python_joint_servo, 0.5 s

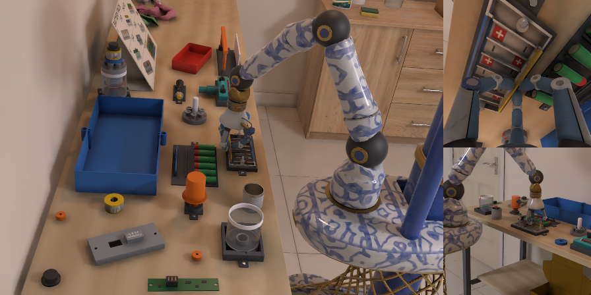R joints 37 25 3 115 2 39 -37, 411 -229 23, 5 2 -100, 100 1 5, 11, tips 0 -15 132, 11 7 132, -11 6 131. Torso joints 445. Base. Camera 574 1213 994, -8 -83 -56, -100 3 9
arm.servo_j([0.653, 0.431, 0.055, 2.001, 0.041, 0.681, -0.643])
arm.gripper.move(0.011)
arm.move_thumb(0.000, -0.015, 0.132)
arm.move_index(0.011, 0.007, 0.132)
arm.move_middle(-0.011, 0.006, 0.131)
torso.move(0.445)
base.move(0.000, 0.000, 0.000)

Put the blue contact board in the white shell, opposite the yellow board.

arm.servo_j([0.579, 0.395, 0.057, 1.894, 0.022, 0.823, -0.550])
arm.gripper.move(0.019)
arm.move_thumb(0.000, -0.018, 0.133)
arm.move_index(0.016, 0.009, 0.133)
arm.move_middle(-0.015, 0.008, 0.133)
